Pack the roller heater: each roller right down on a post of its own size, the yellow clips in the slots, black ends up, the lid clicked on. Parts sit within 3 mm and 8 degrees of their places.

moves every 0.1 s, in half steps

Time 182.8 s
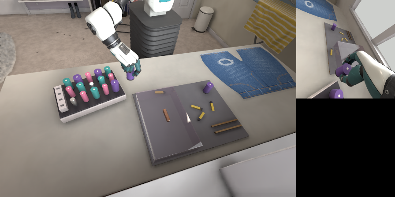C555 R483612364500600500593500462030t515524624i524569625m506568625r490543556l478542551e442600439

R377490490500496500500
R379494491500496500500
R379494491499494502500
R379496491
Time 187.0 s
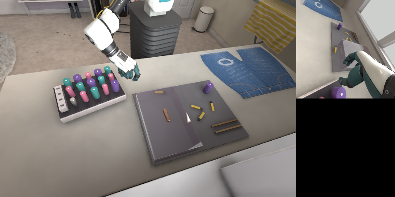C555 R487621364500600500596500472046t515516624i524577625m506577625r490540566l479539560e444603439

R630508514498496499500
R630506514500496500500
R630506514500496500500
R630506514500496500500
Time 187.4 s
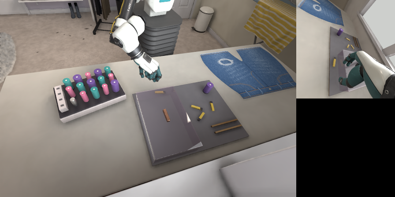C555 R509622366501600500597500475046t515516624i524577625m506577625r490540566l479539560e466614435

R630506514500496500500
R629506513500496500500
R630506514499494502500
R627508514
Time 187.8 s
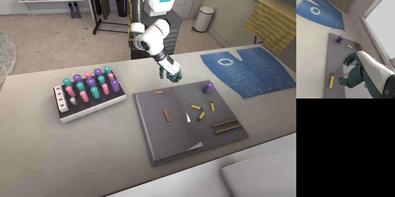C555 R536625369500600500598500478046t515516624i524577625m506577625r490540566l479539560e492618435

R630506514499496502500
R629506516500496500500
R630506514498496499500
R629508513498496499500
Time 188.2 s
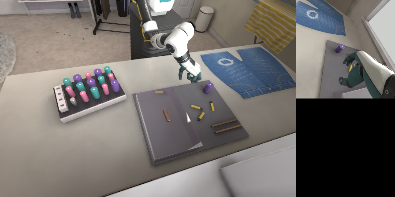C555 R561627371500600501598500480046t515516624i524577625m506577625r490540566l479539560e515615439

R629506513498496499500
R630506514498496499500
R627510514497496500500
R617514514499496502500
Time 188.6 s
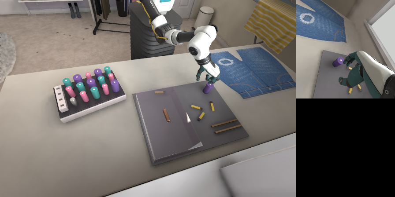C555 R585629373500600500599500483046t515516624i524577625m506577625r490540566l479539560e531608442

R590518511
R557522507498498499500
R526516504
hold
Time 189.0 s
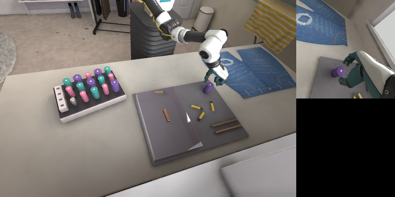C555 R596633374500600500599500485046t515516624i524577625m506577625r490540566l479539560e537602443

hold
hold
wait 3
R500520503
R500544503
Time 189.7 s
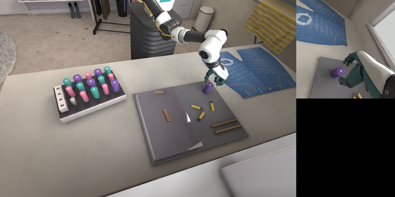C555 R596633373500600500599500485046t515516624i524577625m506577625r490540566l479539560e537603444

R499556504
R500546503t500506500i500494500m500494500
R502528504t500504500i500498500m500498500
R502512504t501518497i499492499m500492498r500500498l500500498
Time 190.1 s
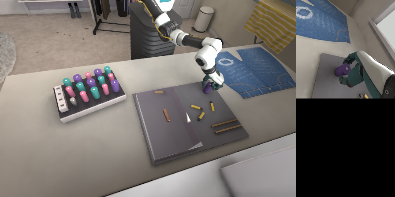C555 R596643374500600500599500485039t515520624i524574625m506574625r490540566l479539560e536605445

Rt500504500i500495500m500495500r499500500l500501500
Rt500503500r500500501l500500501
Rt501504499i500497499m500499500r500500501l500500501
Rt502523493i499492498m500493497r500501498l500500498
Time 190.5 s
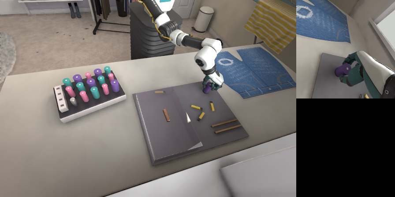C555 R596644374500600500599500485032t515523624i524571625m506570625r490540566l479539560e536606445

Rt504536486i498485496m500487495r500500497l501500497
R496484502500502500500i498483496m500486495r500500497
R487464500500504500500i498481495m500484494r500500497l501501497
R464444493500508500500t504530488r500500497
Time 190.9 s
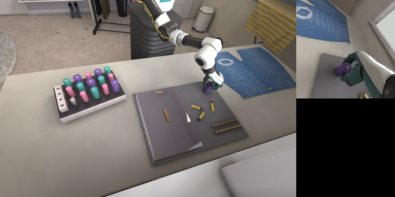C555 R595641374500600500599500483028t515528623i524572625m506570625r490540563l479539557e536606445

R432436487500516500500t503528490i497483496m499486495r500500497l500500498
R405438482500522500500t503525491i497485496m499487495r500500497l500500498
R392444479500524500500t503522493i498487497m499489497l500500498
R388448477502526501500t503520494i498488497m500491497r500501497l500501498
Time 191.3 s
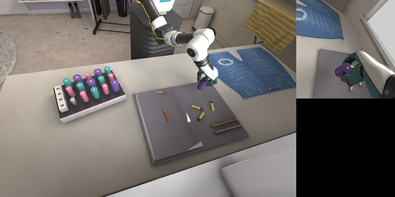C555 R579630370501600500596499471029t515527624i524572625m506570625r490540559l479540554e530611443

R388450477502526501500t503518495l500501498
R390450477502526501500t502517495i498489497m500492497
R390448477500526500500i499490498m500493498r500501499
R389454479500526500500t502519495i499489498m500492498l500501499
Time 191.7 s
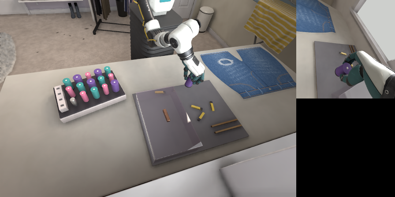C555 R558621365501600500589499455029t516526624i523571625m506569624r490541557l478541552e517614439

R386466479500526500500t502522493i499488497m500491497
R383476476500526503500i499487497r499501499
R382484475502528501500
R382488475500528500500i498488497
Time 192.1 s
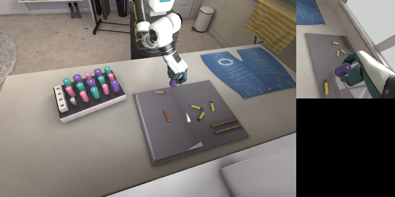C555 R536617361500600500580500440029t515526624i524571625m506570625r490542556l478542551e501616434

R382490475500528500500
R380488477499528502500
R380488477499528502500t502521494
R380488477500528500500
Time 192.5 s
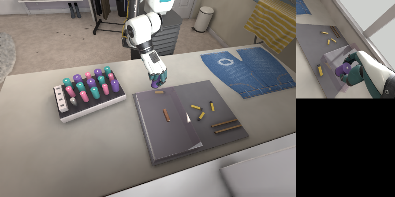C555 R513615356500600500568500427029t515527624i524572625m506570625r490542556l478542551e480615433

R382488475500528500500
R379488475500528500500
R379490475499528502500
R380490477499528502500
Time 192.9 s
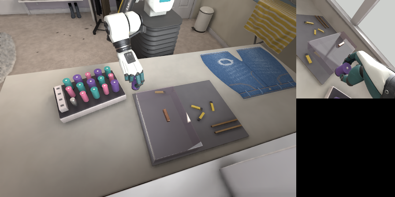C555 R490614351500600500553500415029t515526624i524571625m506569625r490542556l478542551e461610434

R383488476500528500500
R380488477500530500500
R379488475500530500500
R380490477499528502500
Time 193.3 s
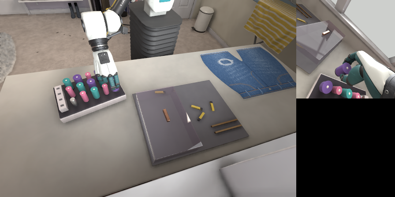C555 R467613346500600500536500407029t515526624i524571625m506569625r490542556l478542551e447603437

R382488475499528502500
R380490477499528502500
R380490477500528500500t502520494i499489498
R382494478499528502500
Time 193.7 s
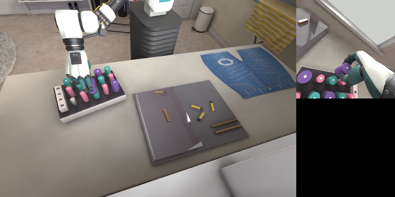C555 R444612341500600500519500402029t515526624i524571625m506569625r490542556l478542551e441596437

R388498477499528502500
R406508483499522502500
R434514488499516502500
R464514496499508502500
